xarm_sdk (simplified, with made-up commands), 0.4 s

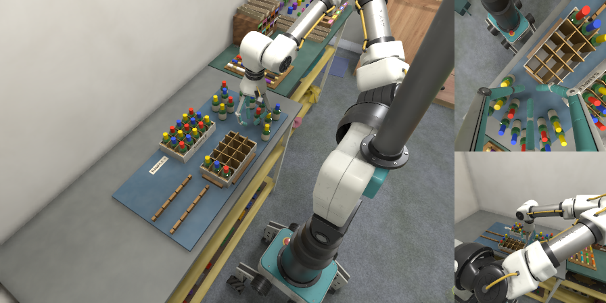R 408 -135 940, 0 0 -100, 95 30 1, 29, tips 0 -21 199, 18 10 199, -18 10 199. Base. Camera 45 449 1666, 38 -47 -80, -78 -62 0
arm.set_servo_cartesian([408.4, -135.2, 940.0, 179.7, -0.1, 107.6])
arm.set_gripper_position(142)
arm.move_thumb(0.0, -20.9, 199.3)
arm.move_index(18.1, 10.4, 199.3)
arm.move_middle(-18.4, 10.5, 199.1)
base.move(0.0, 0.0, 0.0)

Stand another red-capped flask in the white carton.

arm.set_servo_cartesian([430.6, -229.2, 932.0, 180.0, 0.0, 115.0])
arm.set_gripper_position(144)
arm.move_thumb(0.0, -20.7, 199.2)
arm.move_index(17.5, 10.5, 199.4)
arm.move_middle(-18.1, 10.6, 199.0)
base.move(0.0, -0.1, 0.0)
